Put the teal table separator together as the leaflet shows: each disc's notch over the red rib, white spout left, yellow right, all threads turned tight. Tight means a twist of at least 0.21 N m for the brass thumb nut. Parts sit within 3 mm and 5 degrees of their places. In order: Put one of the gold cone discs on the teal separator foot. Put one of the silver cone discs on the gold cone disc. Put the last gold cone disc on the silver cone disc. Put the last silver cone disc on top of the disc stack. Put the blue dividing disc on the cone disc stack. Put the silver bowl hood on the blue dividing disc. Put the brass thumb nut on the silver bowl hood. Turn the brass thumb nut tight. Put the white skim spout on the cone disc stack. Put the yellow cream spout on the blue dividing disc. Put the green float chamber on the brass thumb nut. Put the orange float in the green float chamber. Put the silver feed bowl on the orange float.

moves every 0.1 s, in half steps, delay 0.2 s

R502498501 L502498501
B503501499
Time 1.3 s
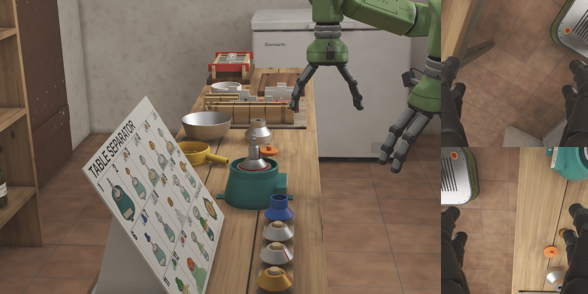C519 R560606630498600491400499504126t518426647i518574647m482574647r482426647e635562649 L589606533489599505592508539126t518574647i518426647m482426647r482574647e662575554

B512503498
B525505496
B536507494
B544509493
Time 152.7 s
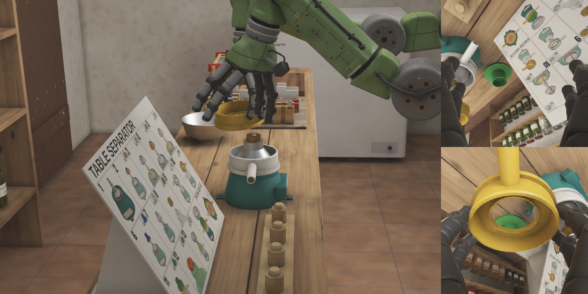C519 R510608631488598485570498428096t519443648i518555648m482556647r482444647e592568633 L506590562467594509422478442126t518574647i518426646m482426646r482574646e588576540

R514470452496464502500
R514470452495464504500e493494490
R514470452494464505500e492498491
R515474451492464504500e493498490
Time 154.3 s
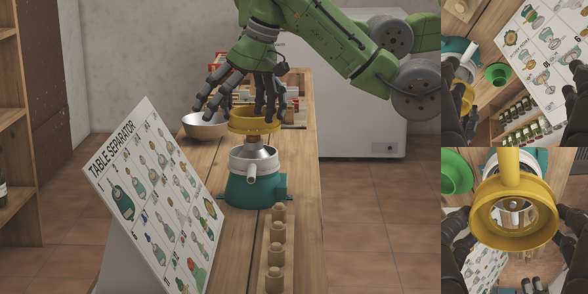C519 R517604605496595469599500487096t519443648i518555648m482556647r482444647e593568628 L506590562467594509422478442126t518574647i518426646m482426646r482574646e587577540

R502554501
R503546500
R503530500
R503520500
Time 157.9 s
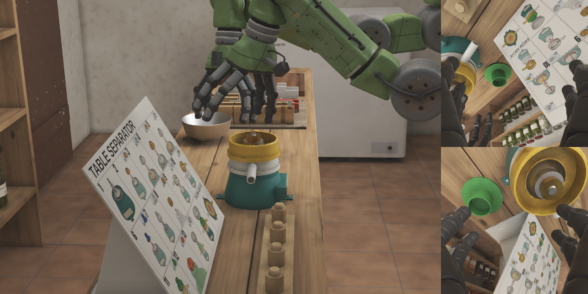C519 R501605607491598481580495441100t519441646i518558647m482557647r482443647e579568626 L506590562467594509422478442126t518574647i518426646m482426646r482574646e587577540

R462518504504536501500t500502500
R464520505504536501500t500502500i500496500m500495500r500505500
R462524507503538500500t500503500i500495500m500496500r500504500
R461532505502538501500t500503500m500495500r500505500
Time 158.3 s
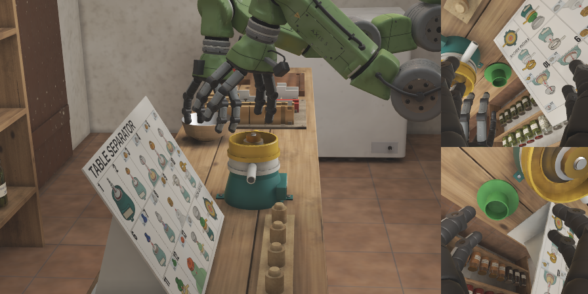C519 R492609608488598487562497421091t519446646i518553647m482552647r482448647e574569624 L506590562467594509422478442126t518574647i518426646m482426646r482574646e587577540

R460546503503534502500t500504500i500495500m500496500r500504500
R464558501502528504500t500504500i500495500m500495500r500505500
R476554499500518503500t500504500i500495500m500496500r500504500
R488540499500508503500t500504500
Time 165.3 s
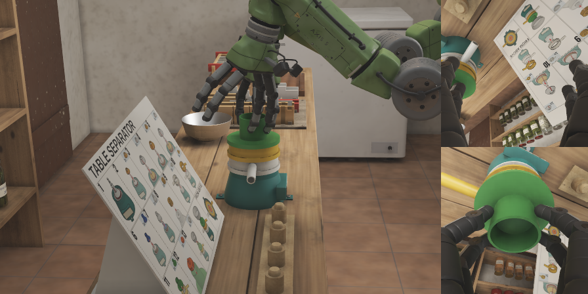C519 R517609604484599495531500405048t519468646i518532646m482533646r482467646e596578623 L506590562467594509422478442126t518574647i518426646m482426646r482574646e588576540

hold
hold
hold
hold
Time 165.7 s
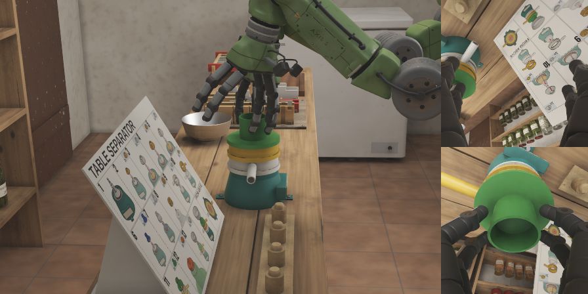C519 R517609604484599495531500405062t519461646i518539646m482539646r482461646e596578623 L506590562467594509422478442126t518574647i518426646m482426646r482574646e588576540

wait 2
R503476500
R502450501
R502424507500502500500
R507414518502506501500t499502501i500498501m500497501r500502501
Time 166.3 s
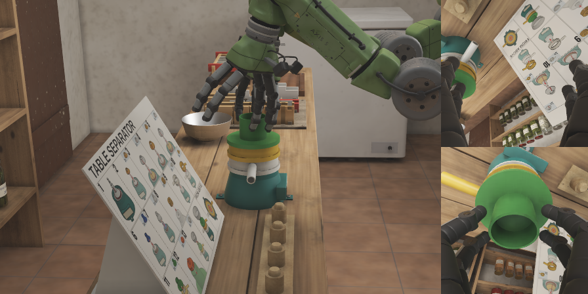C519 R517606604484599495531500405065t519460646i518540646m482541646r482460646e596577623 L506590562467594509422478442126t518574647i518426646m482426646r482574646e588576540

R512438550503516502500t499504500i500495500m500495500r500505500
R521480581503526502500t500502500i500498500m500498500r500502500
R524522597502532504500t500502500i500498500m500498500r500502500
R524544597502532504500t500506499i500492499m500492499r500508499
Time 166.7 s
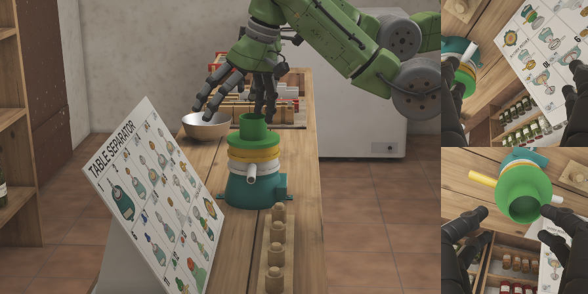C519 R518592611482598497523501403059t518462646i518538646m482538647r482462647e596568624 L506590561467594509422478442126t518574647i518426646m482426646r482574646e588576540

R521554594504532505500t500504500i500497500m500496500r500503500
R521554594504532505500t500504500i500494500m500494500r500506500e535544519
R523554593504530505500t500501501i500499501m500499501r500501501
R524554591502530507500t500502500i500497500m500497500r500504500
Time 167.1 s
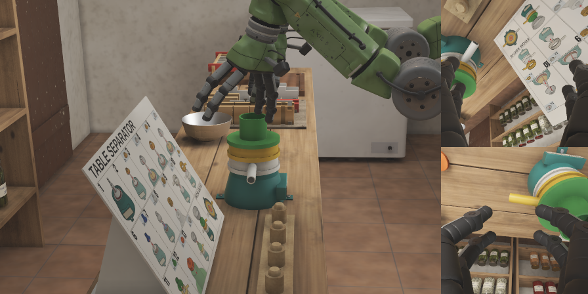C519 R523601632479598503500503400050t518467646i518533646m482533646r482467646e603576629 L506590562467594509422478442126t518574647i518426646m482426646r482574646e588576540

R524554591502530507500t500506499i500491498m500491498r500509498
R524554594502532507500t500504500i500496500m500496500r500504500
R523554593501532508500t500501500m500498500r500502500
R523552593503530510500t500504499i500494499m500494499r500506499
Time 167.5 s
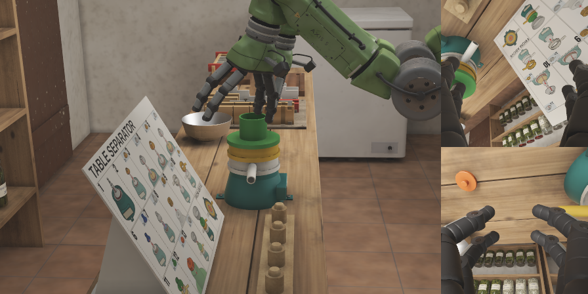C519 R527613652476597508478503402040t518471646i518527646m482527646r482473646e610585633 L506590562467594509422478442126t518574647i518426646m482426646r482574646e588576540

R522550587503528510500t500503501i500498501m500498501r500502501
R519546580501526508500t500502500i500496500m500497500r500503500
R515534559501520506500t500500501i500500501m500500501r500500501
R511522538502514504500t500501500i500499500m500499500r500501500
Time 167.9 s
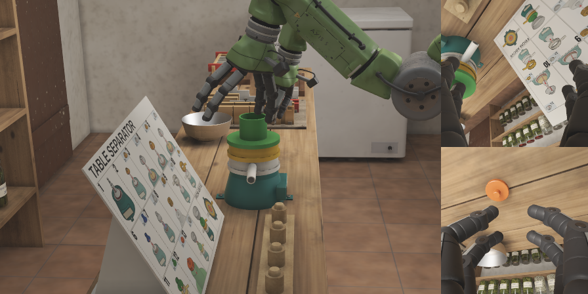C519 R531624671472595514458501409034t518474646i518524646m482524646r482476646e615592635 L506590562467594509422478442126t518574647i518426646m482426646r482574646e587576540

R505510519t500505499i500493498m500493498r500507498
Rt500502500i500499500m500499500r500501500
Rt500502499i500497499m500497499r500503499
Rt500500501i500503501m500503501r500497501
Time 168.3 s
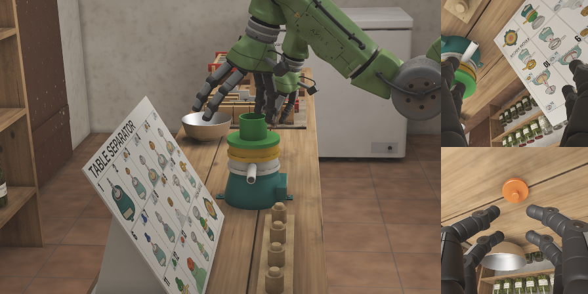C519 R532628679471594517450500413027t518477646i518520646m482521645r482480646e616594636 L506590562467594509422478442126t518574647i518426646m482426646r482574646e587576540

R501500498
R497514500
R490530503499500502500
R485546506
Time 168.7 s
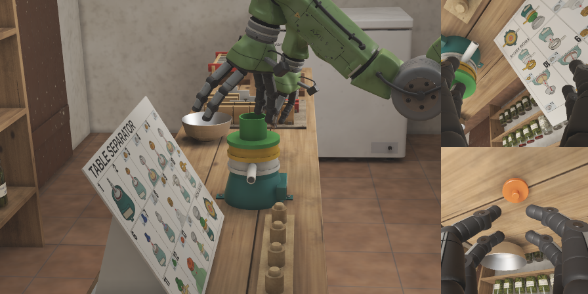C519 R532629679471594517450500413029t518477647i518522646m482522646r482478646e616594636 L506590562467594509422478442126t518574647i518426646m482426646r482574646e587576540

R484554508
R487548508
R491538506502500501500
R495526504
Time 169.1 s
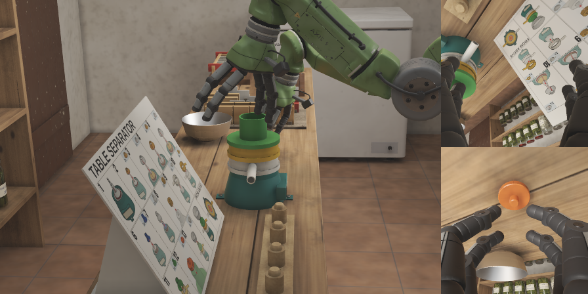C519 R529639680471594516450500413029t518477647i518522646m482523646r482477646e615596636 L506590562467594509422478442126t518574647i518426646m482426646r482574646e587576540

R496516502
R497506500
R500502500
hold
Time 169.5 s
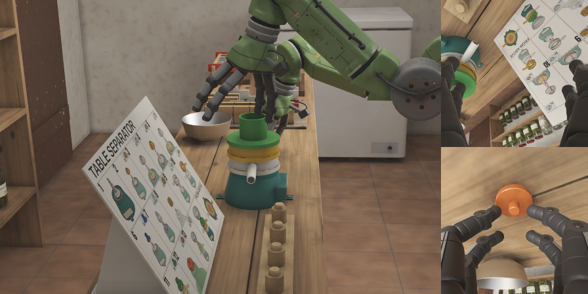C519 R527644681470594517450500413029t518477647i518522646m482523646r482477646e614597637 L506590562467594509422478442126t518574647i518426646m482426646r482574646e588576540

Rt500503500i500498500m500498500r500502500
Rt500509500i500492500m500492500r500508500
Rt500512500i500488500m500489500r500511500
Rt500502500i500498500m500498500r500502500
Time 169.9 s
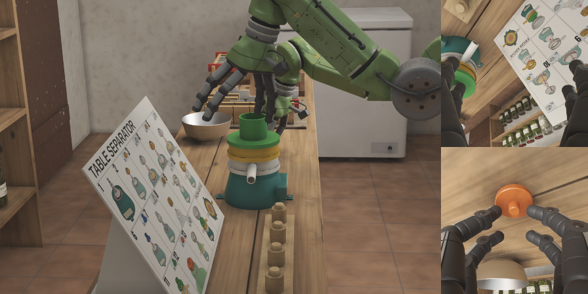C519 R527644681470594517450500413027t518479647i518522646m482522646r482478646e614598637 L506590562467594509422478442126t518574647i518426646m482426646r482574646e588576540

Rt500505498i500493498m500493498r500508498
Rt500501500i500499500m500496500r500504500
Rt500503499i500497499m500497499r500503499
Rt500505498i500492497m500495498r500505498
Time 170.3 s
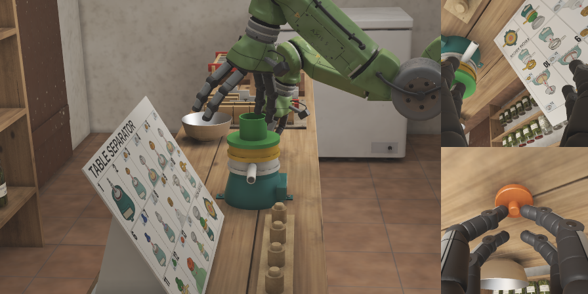C519 R527644681470594517450500413011t518487646i518514646m482514646r482487646e614598637 L506590562467594509422478442126t518574647i518426646m482426646r482574646e588576540

Rt500509497i500487495m500491496r500509496
Rt500509496m500491496r500509496
Ri500487495
Rt500509496m500495498r500505498
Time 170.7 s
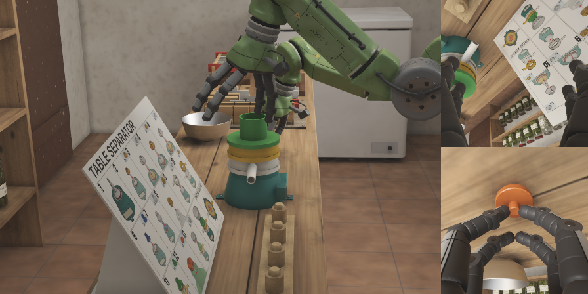C519 R527644681470594517450500413009t518488646i518513646m482507643r482493644e614598637 L506590562467594509422478442126t518574647i518426646m482426646r482574646e588576540

Rt500509497
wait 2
R501478498
R501454496
R499430482500496500500
R496418462500492500500
R489420439498486499500
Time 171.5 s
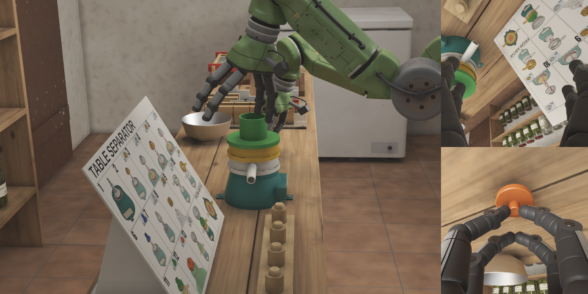C519 R527640681470594517450500413008t518489646i518513646m482507643r482494643e614597637 L506590562467594509422478442126t518574647i518426646m482426646r482574646e588576540

R487432422500482497500
R484438412500478497500
R483442409498478499500
R483442409498478499500
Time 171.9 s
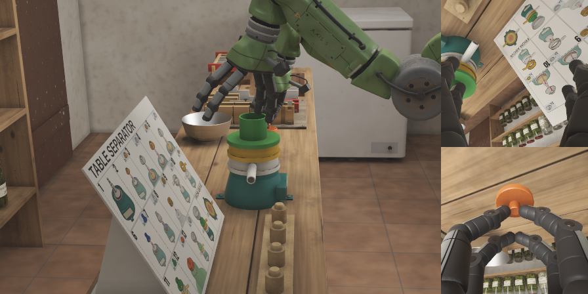C519 R525624669469594514458500409008t518489646i518513646m482506643r482494643e612593636 L506590562467594509422478442126t518574647i518426646m482426646r482574646e588576540

R485442411498480499500
R485440411498480499500
R484442412498478499500
R484440412499478502500
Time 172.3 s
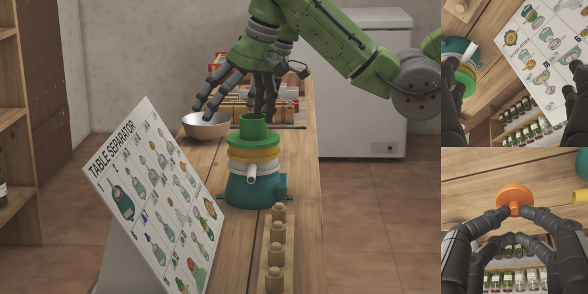C519 R521612650468594510473500404008t518489646i518513646m482507643r482494643e609589633 L506590562467594509422478442126t518574647i518426646m482426646r482574646e587576540

R484442412499478502500
R485442411499480502500
R485442411499480502500
R485440411499478502500
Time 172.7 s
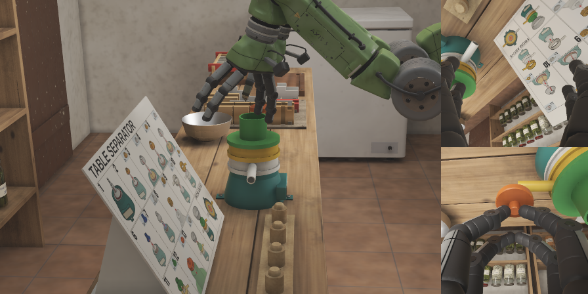C519 R518600632467594504488500401008t518489646i518513646m482507643r482494643e603583630 L506590562467594509422478442126t518574647i518426646m482426646r482574646e588576540

R485446413499478502500
R488474420499480502500e483472477 Le497502500
R488506433499484502500
R494526458499490502500
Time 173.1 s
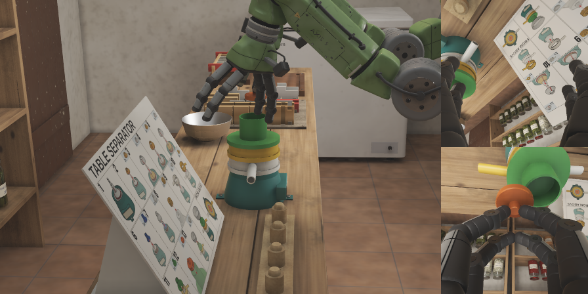C519 R515589613466594499503500400008t518489646i518513646m482507643r482494643e597575624 L506590562467594509422478442126t518574647i518426646m482426646r482574646e588576540

R499530484
R503520500
R503508502
hold
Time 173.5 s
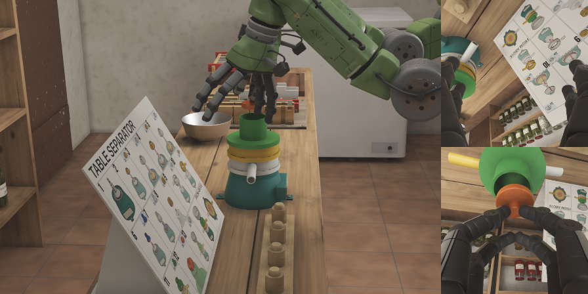C519 R513592603466594497511500401008t518489646i518513646m482507643r482494643e596576622 L506590561467594509422478442126t518574647i518426646m482426646r482574646e587577540

hold
R502506501
R502514504
R502518504
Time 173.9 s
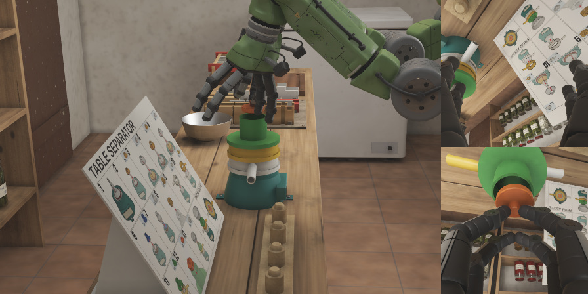C519 R513593603466594496511500401008t518489646i518513646m482507643r482494643e597577622 L506590562467594509422478442126t518574647i518426646m482426646r482574646e587577540

R503516502
R503512500
R503512500
R503512500
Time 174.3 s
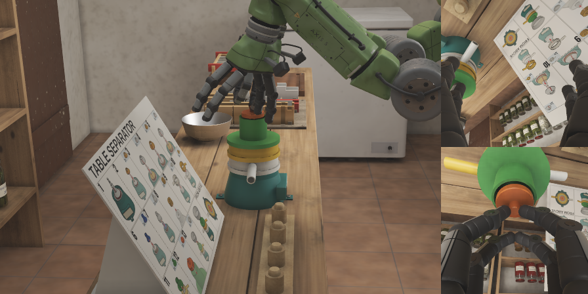C519 R513597604466594496511500401008t518489646i518513646m482507643r482494643e598579622 L506590562467594509422478442126t518574647i518426646m482426646r482574646e587577540

R502514501
R502514501
R501510498t500507497i500490497m500496499r500504499
R503506500t500502499i500497499m500499500r500501500
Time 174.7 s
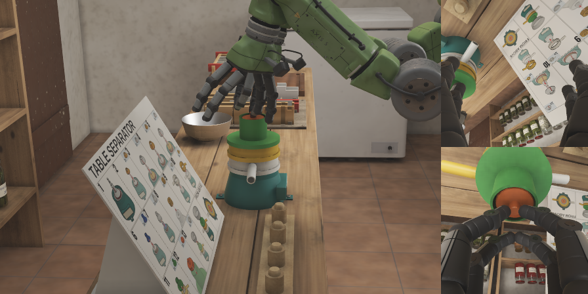C519 R513600604466594496511500401008t518489646i518513646m482507643r482494643e599581622 L506590562467594509422478442126t518574647i518426646m482426646r482574646e587577540

Rt500499500i500501500m500501500r500499500
Rt500499500
Rt500498500i500502500m500502500r500498500
Rt500498500m500502500r500497500
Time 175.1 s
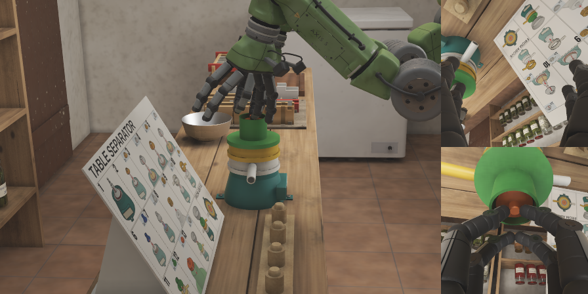C519 R513601604466594496511500401011t518487647i518514646m482508644r482493644e599582622 L506590562467594509422478442126t518574647i518426646m482426646r482574646e587577540

Rt500498500i500502500r500498500
Rt500498500i500501500m500504501r500495501
Rm500505502r500495502
Rt500499500m500505502r500495502
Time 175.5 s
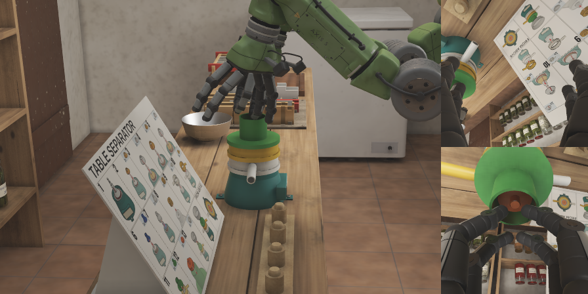C519 R513601604466594496511500401015t518485647i518516646m482509644r482491644e599582623 L506590562467594509422478442126t518574647i518426646m482426646r482574646e587577540

Rm500504502r500496502
Rm500503501
hold
R503496500r500499500 L502500497
R503478500 L501508486500496500500
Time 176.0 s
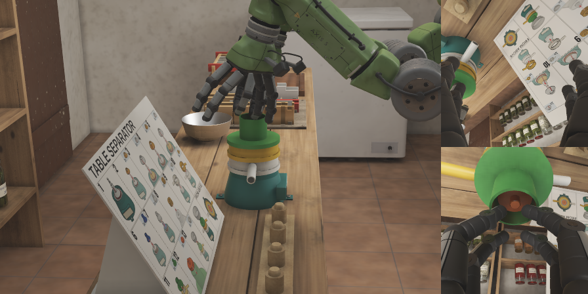C519 R513601604466594496511500401017t518484647i518516646m482515646r482485647e599582622 L506590562467594509422478442126t518574647i518426646m482426646r482574646e587577540

R501460506500502500500t500497500i500503500m500503500r500497500 L497518470500492500500
R496462532500510497500t500495500i500505500m500505500r500495500 L492530451500488500500
R490478563498518496500t500498500i500502500m500503500r500497500 L489536439500484500500
R486500587499524494500t500494500i500506500m500507500r500493500 L488540436500484500500
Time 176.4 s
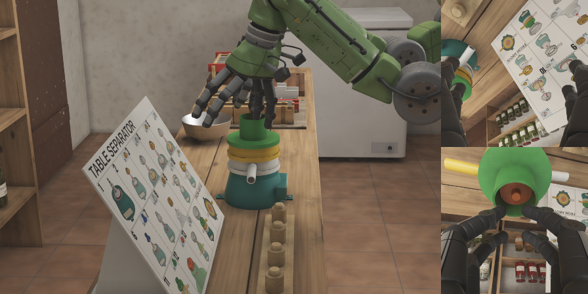C519 R513596605466594497509500400019t518482647i518518646m482517646r482483647e598580622 L506593557467594508424478439126t518574647i518426646m482426646r482574646e588578539

R485514599499528494500t500498500i500503500m500503500r500497500 L491536443500484500500
R484522603500530497500t500493500i500508500m500507500r500492500 L493526457499488502500
R484522603500530497500t500498500i500502500m500502500r500498500 L496516472499492502500
R484522603500530497500t500493500i500507500m500507500r500493500 L500508487
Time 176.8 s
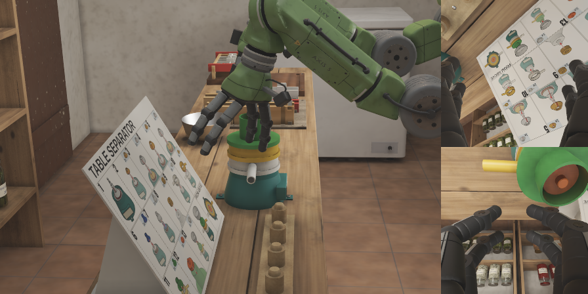C519 R509597623469595501491499400029t518477647i518523647m482523646r482477647e595577627 L503601545467594504431479431126t518574647i518426646m482426646r482574646e589583535

R484522603501530498500t500498500i500502500m500502500r500498500
R485524602501530498500t500493500i500507500m500507500r500493500
R485522602501530498500t500498500i500502500m500502500r500498500 L503498500
R484522601501530498500t500493500i500507500m500507500r500493500
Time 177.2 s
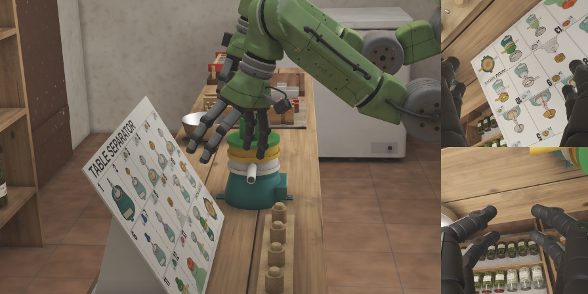C519 R505602645472596507470499405040t518472647i518528647m482528647r482472647e591579633 L503603542466594503433478429126t518574647i518426646m482426646r482574646e590584534

R484522601503530500500t500498500i500502500m500502500r500498500
R484522601503530500500t500493500i500507500m500507500r500493500
R484522601502530501500t500498500i500502500m500503500r500498500
R482520602503530502500t500493500i500507500m500507500r500493500
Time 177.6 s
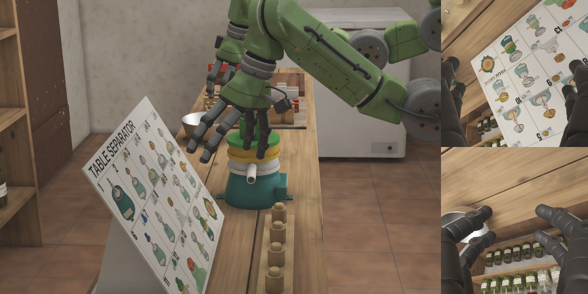C519 R501607667476596513450500413051t518466647i518533647m482533647r482467647e585579640 L503603542466594503433478429126t518574647i518426646m482426646r482574646e590584534

R485522602503530502500t500498500i500503500m500502500r500497500
R485522602503530502500t500493500i500508500m500507500r500493500
R485522599503528502500t500498500i500503500m500503500r500497500
R483524592503526502500t500493500i500507500m500508500r500493500
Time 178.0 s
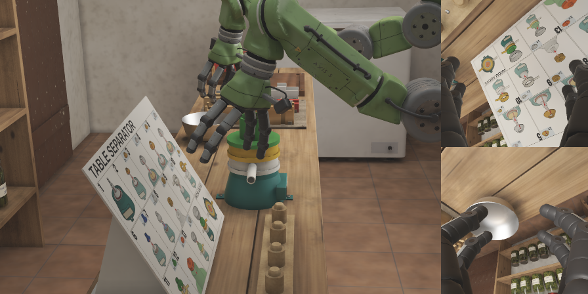C519 R497612689479596519432500426062t518461647i518539647m482538647r482461647e579577649 L503603542466594503433478429126t518574647i518426646m482426646r482574646e590584534

R484528581505524504500t500498500i500502500m500503500r500497500
R489530554t500493500i500507500m500507500r500493500
R494528528503506502500t500490500i500511500m500511500r500489500
R497516508t500485500i500516500m500516500r500484500
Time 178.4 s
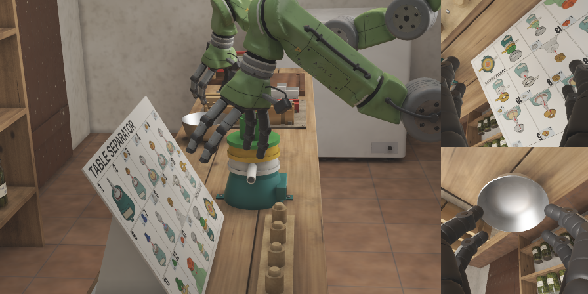C519 R493618708483595524420501440073t518455647i518544647m482545647r482456647e573573657 L503603542466594503433478429126t518574647i518426646m482426646r482574646e590584534

Rt500484500i500518500m500518500r500482500
Rt500485500i500518500m500518500r500482500
Rt500486499i500514499m500514499r500486499
hold
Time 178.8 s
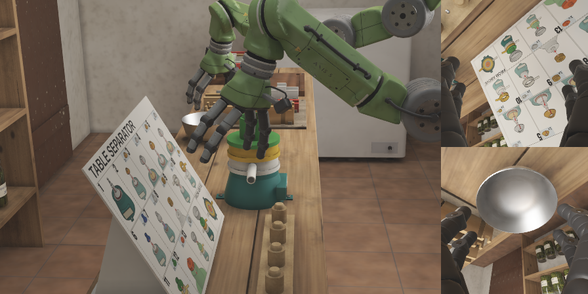C519 R493622710482595525419500441109t518437647i518563647m482563647r482437647e572572659 L503603542466594503433478429126t518574647i518426646m482426646r482574646e590584534

Rt500496500m500503500
Rt500499500r500499500
Ri500501500
Rt500498499i500502499m500501499r500498499
Rt500491496i500510496m500509496r500491496
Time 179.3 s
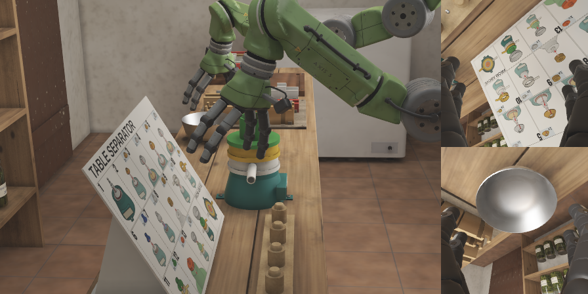C519 R493622710482595525419500441126t518426647i518573646m482574647r482426646e572572659 L503603542466594503433478429126t518574647i518426646m482426646r482574646e590584534

Rt500482488i500519489m500519489r500481489
Rt500477484i500524485m500524485r500476485
Rt500481485i500520486m500520486r500480486
Rt500490491
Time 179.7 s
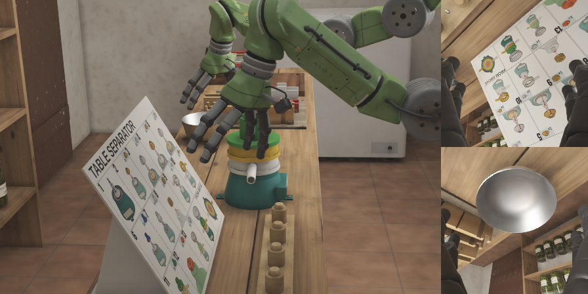C519 R493622710482595525419500441126t518413639i518586640m482586640r482414640e572572659 L503603542466594503433478429126t518574647i518426646m482426646r482574646e590584534

hold
hold
hold
R499516502t500506505i500494504m500494504r500507504
R494534505t500511510i500488508m500488508r500513508
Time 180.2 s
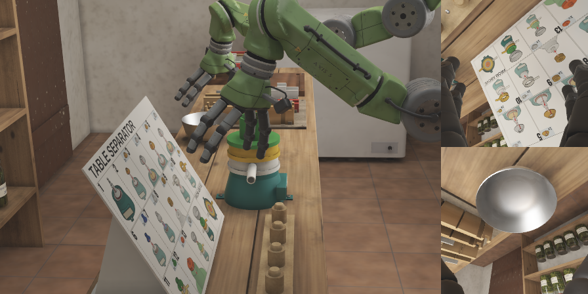C519 R493622710482595525419500441126t518399627i518602629m482602629r482398629e572572659 L503603542466594503433478429126t518574647i518426646m482426646r482574646e590584534

R490552510t500512509i500487508m500488507r500513508
R488558513499500502500t500507505i500490506m500490506r500505503
R490554513t500505503i500498501m500499500r500504503
R494542511t500499500i500499501m500498501r500501500
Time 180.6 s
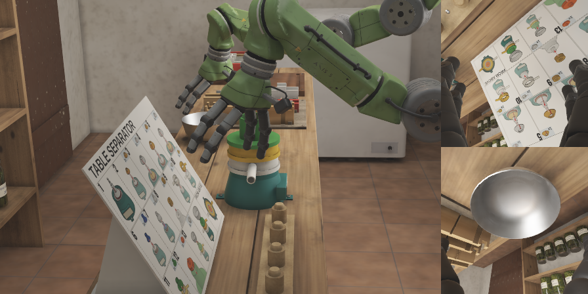C519 R491628711482595525419501441126t518409635i518592635m482592636r482409636e571572660 L503603542466594503433478429126t518574647i518426646m482426646r482574646e590584534

R498530506t500502501i500494503m500493503r500506503
R500518503t500501501i500498501m500498502r500501501
R500508500t500503501i500495502m500496502r500503502
Rt500506503i500491504m500491504r500509504
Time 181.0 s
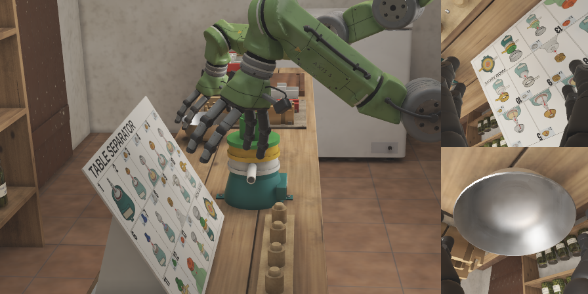C519 R489638714482595524419500441126t518412637i518588638m482587638r482413638e568570662 L503603542466594503433478429126t518574647i518426646m482426646r482574646e590584534

Rt500500501i500502499m500501499r500499499
Rt500499500i500503499m500501500r500499500
Rt500504503i500499502m500498503r500502503
Rt500511507i500491506m500491506r500508506
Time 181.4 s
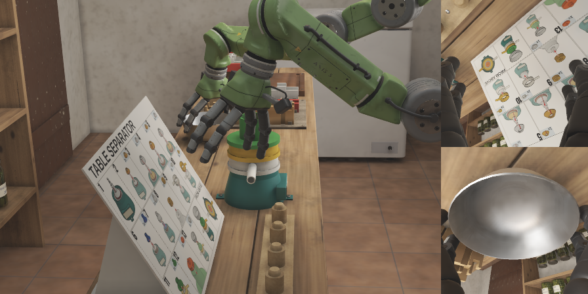C519 R489640714482595525419500441126t518416640i518581641m482581641r482419641e568570662 L503603542466594503433478429126t518574647i518426646m482426646r482574646e590584534

Rt500512507i500489507m500489506r500511507
Rt500510504i500489505m500488504r500512504
Rt500501500i500492502m500501500r500501500
Ri500494502m500493503r500508503
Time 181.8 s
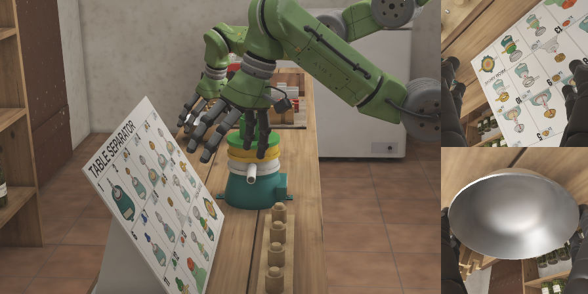C519 R489639714482595525419500441126t518423645i518578644m482578644r482421644e568570662 L503603542466594503433478429126t518574647i518426646m482426646r482574646e590584534

Rt500504501i500489504m500485505r500516506
Rt500510503i500485505m500479506r500522507
R504498498
Rr500522507
Rr500521507
